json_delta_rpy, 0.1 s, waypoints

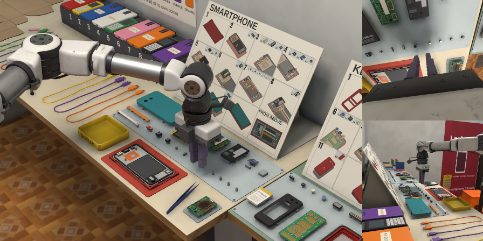R 727 -232 45, -1 0 -100, -22 -97 0, 18. Camera -232 -897 949, 67 49 -56, 57 -82 -5

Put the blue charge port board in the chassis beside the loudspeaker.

{"arm": {"position": {"x": 23.8, "y": -22.2, "z": 0.3}, "rotation": {"roll": -0.1, "pitch": -1.1, "yaw": -3.1}}}
